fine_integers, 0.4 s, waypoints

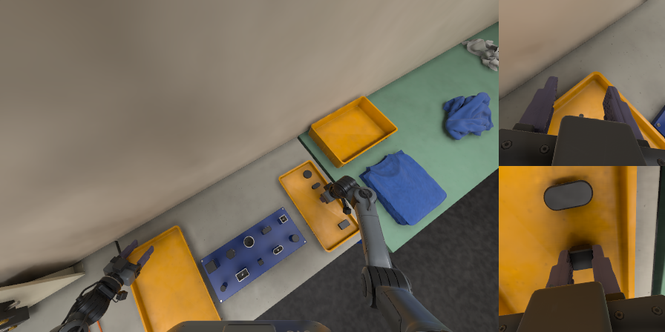R 414 -372 29, 0 0 -100, 50 -87 0, 27. L 194 405 170, 75 -25 -62, -31 -95 0, 59. Base. Head 0 69. Camera 216 0 971, 36 0 -93, 0 -100 0
41412,-37188,2934,-30334,-8151,-53,2695,19401,40541,17037,26723,-4272,12990,5871,0,0,0,-7,12012

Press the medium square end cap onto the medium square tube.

41364,-37181,3613,-30316,-8146,48,0,19381,40541,17035,26660,-4371,12979,5871,17,-12,0,-10,12012
